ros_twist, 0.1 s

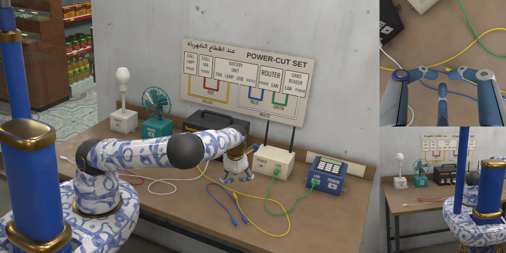R 478 -294 82, 42 8 -90, -74 -54 -39, 22, tips 0 -19 133, 17 9 133, -17 9 132. Base. Camera -708 -768 894, 78 45 -43, 52 -86 4

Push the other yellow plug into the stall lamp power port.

twist: {linear: {x: -0.080, y: -0.082, z: -0.103}, angular: {x: 0.30, y: 0.19, z: 0.60}}
gripper: {position: 0.022}
thumb: {thumb_x: 0.000, thumb_y: 0.000, thumb_z: 0.000}
index: {index_x: 0.000, index_y: 0.000, index_z: 0.000}
middle: {middle_x: 0.000, middle_y: 0.000, middle_z: 0.000}
cmd_vel: {linear: {x: 0.000, y: 0.000}, angular: {z: 0.00}}
